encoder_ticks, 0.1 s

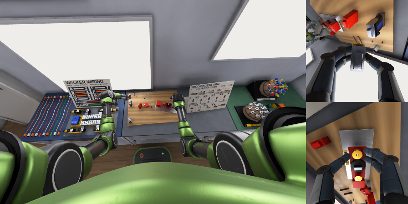R joints 1 4 84 -12 -50 -161, 552 -244 812, 0 0 -100, -97 26 0, 31, tips 0 -24 145, 12 23 146, -12 23 147. L joints 11 14 76 15 -60 -118, 633 192 878, 25 -73 -64, 51 66 -56, 13, tips 0 15 145, 12 -14 146, -12 -15 146. Torso joints 715. Base. Camera 100 -5 1703, 49 -4 -87, -8 -100 0
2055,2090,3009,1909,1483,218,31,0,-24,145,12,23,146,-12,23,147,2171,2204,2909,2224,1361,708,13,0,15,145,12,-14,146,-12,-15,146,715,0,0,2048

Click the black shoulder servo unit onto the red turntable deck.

2061,2089,3007,1931,1491,189,30,0,-25,146,12,24,146,-12,23,147,2171,2204,2910,2223,1361,708,0,0,-14,129,12,13,131,-12,11,132,715,0,0,2048
